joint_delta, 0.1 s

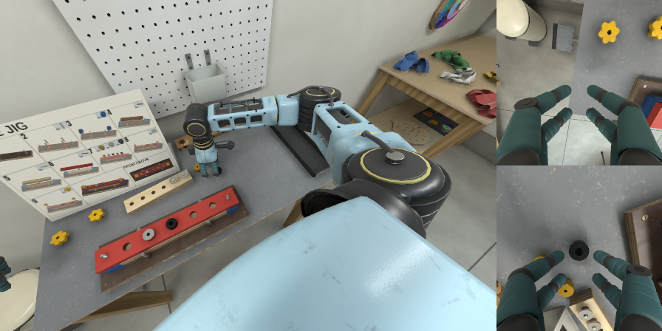R joints 68 45 -82 100 73 -85 -93, 467 -174 43, 0 0 -100, -85 53 0, 38, tips 19 -27 131, 19 27 131, -19 27 131, -19 -27 131. L joints 113 69 -123 100 -84 77 -65, 464 371 121, 0 0 -100, -5 -100 0, 20, tips 19 18 131, 19 -18 131, -19 -18 131, -19 18 131. Torso joints 688. Base. Camera 108 -45 577, 43 -37 -82, -64 -76 0

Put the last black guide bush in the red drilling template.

R485495492487486519496499i500500500m500500500r500500500 L500500500500500500500501t500500500i500499500m500500500r500500500 B500500500
